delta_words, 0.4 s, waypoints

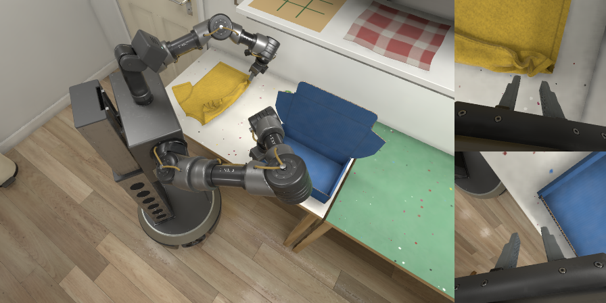R 131 924 497, 0 100 0, 84 0 55, 37. L 128 991 1065, -25 95 19, 60 0 80, 34. Base. Camera 1060, -1 86 51, 100 1 0

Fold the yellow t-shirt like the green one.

R away 1 L right 2 down 21 away 2 tipaway 2 cw 1 tipleft 3 close 3 B500500500
